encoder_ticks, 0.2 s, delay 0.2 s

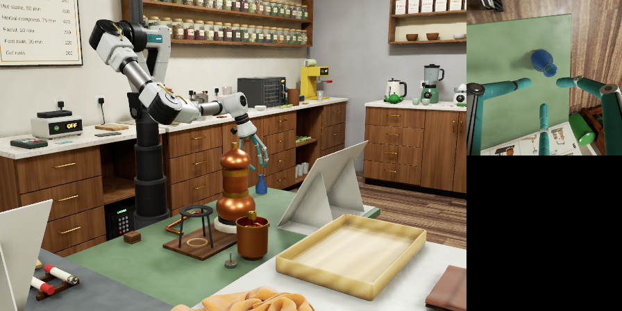R joints 49 2 -96 97 32 -76 47, 418 255 852, 23 26 -94, 57 75 35, 46, tips 0 -30 199, 26 14 199, -26 15 199. Torso joints 501. Base. Camera 1516 -1332 1292, -60 77 -20, 79 61 -1
2601,2070,961,3151,2417,1182,2580,46,0,-30,199,26,14,199,-26,15,199,501,0,0,2048

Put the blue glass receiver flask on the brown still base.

2580,2031,950,3099,2402,1212,2593,47,0,-30,199,26,15,199,-26,15,199,501,0,0,2048
